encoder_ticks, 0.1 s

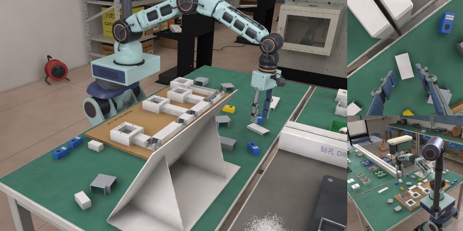R joints 1 60 -3 54 3 66 17, 690 -25 67, 0 0 -100, -35 -94 0, 55. Torso joints 333. Base. Camera 976 -1149 613, -46 77 -45, 85 52 2
2060,2728,2018,2667,2078,2799,2244,55,333,0,0,2048

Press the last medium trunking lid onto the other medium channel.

2060,2749,2018,2665,2079,2780,2245,55,333,0,0,2048
